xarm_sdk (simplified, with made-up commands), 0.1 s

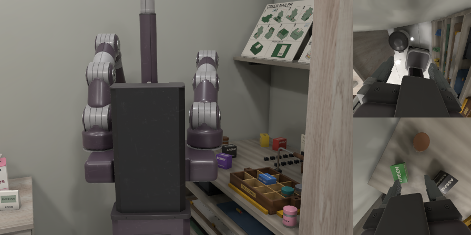R 573 -269 95, 15 -9 -99, -42 -91 2, 64. L 431 163 132, 0 0 -100, 0 -100 0, 94. Base. Camera -1270 -67 605, 97 -2 -22, -2 -100 -1
right.set_servo_cartesian([573.2, -269.3, 94.5, 179.0, -9.8, -24.6])
right.set_gripper_position(583)
left.set_servo_cartesian([430.9, 162.8, 132.3, -179.9, 0.0, 0.0])
left.set_gripper_position(850)
base.move(0.0, 0.0, 0.0)

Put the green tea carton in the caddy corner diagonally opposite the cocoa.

right.set_servo_cartesian([604.1, -255.3, 88.3, 179.4, -9.9, -24.7])
left.set_servo_cartesian([430.7, 162.7, 132.4, -180.0, 0.1, 0.0])
base.move(-0.1, 0.1, 0.0)
